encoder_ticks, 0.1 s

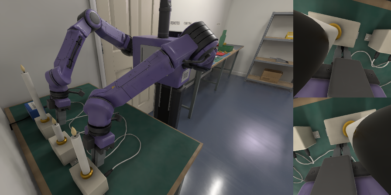R joints 126 8 20 84 -26 -43 47, 614 -178 41, 22 -1 -98, -6 -100 -1, 10. L joints 116 11 36 74 -39 -56 53, 634 125 41, 21 -1 -98, -6 -100 0, 10. Torso joints 685. Base. Camera 773 421 456, -70 -51 -49, -60 80 3
3484,2141,2272,3002,1751,1556,2579,10,3370,2175,2457,2894,1600,1416,2655,10,685,0,0,2048

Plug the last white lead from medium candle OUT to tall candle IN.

3485,2138,2270,3003,1752,1550,2582,28,3369,2175,2457,2893,1602,1415,2654,28,685,0,0,2048
